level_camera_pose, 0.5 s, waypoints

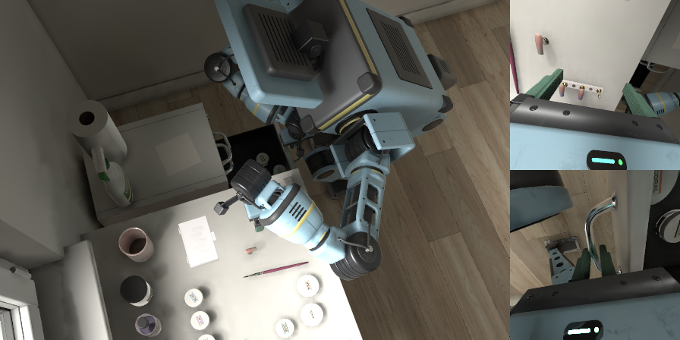R 136 1798 781, 1 100 4, -95 2 -32, 18. L -16 1350 408, 0 100 0, -31 0 95, 110. Camera 2152, -1 94 35, 100 1 0
R534949445501600504405502468018 L496838352500600500469500595110

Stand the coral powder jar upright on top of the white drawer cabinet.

R534948445503600503405503469031
